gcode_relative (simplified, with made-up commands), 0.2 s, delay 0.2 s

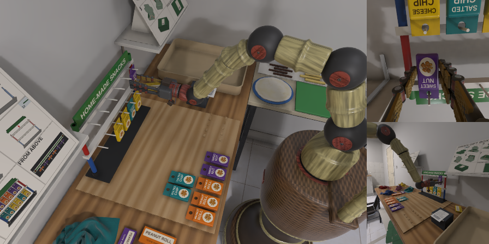R 843 -184 1033, 100 -3 1, 3 100 1, 46. Base. Camera 401 652 1832, 16 -63 -76, -96 -28 2

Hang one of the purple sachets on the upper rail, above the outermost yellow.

G91 G1 X0.0 Y0.0 Z0.0 A0.0 B0.0 C0.0 S59.5
